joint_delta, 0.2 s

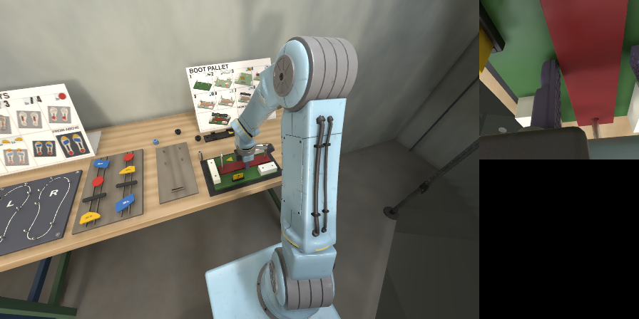R joints 16 24 15 123 -26 41 -89, 467 -33 892, 0 -5 -100, 100 0 0, 52. Torso joints 460. Camera 16 158 1448, 65 -23 -73, -34 -94 0

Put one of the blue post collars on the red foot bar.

R503470508479510555490500
